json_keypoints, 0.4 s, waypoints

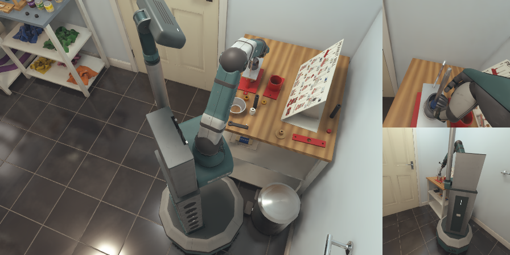R 528 404 945, -14 27 -95, 96 25 -7, 29, tips 15 16 124, 15 77 126, 7 44 74. Base. Camera -174 -508 2125, 16 49 -86, 92 -40 -6
{"arm": {"points": [544.1, 371.9, 1059.8, 503.8, 397.9, 947.0, 551.2, 410.4, 943.7], "thumb": [15.1, 16.3, 124.5], "index": [14.8, 77.0, 125.7], "middle": [6.6, 43.7, 74.0]}, "base": [0.0, 0.0, 0.000]}

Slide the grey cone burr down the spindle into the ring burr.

{"arm": {"points": [543.9, 372.1, 1042.4, 503.5, 397.9, 929.6, 551.2, 410.6, 926.3], "thumb": [15.3, 15.9, 124.4], "index": [14.8, 76.9, 125.7], "middle": [6.6, 43.7, 74.1]}}
